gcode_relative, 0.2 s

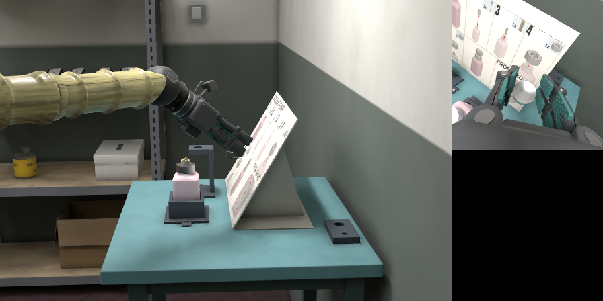R 837 -363 210, 77 15 -62, 19 -98 0, 44. Base. Camera 453 -1813 553, 23 94 -24, 97 -24 -1

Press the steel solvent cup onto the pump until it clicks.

G91 G1 X-20.7 Y42.8 Z-2.8 A0.0 B0.0 C-0.6 S34.0
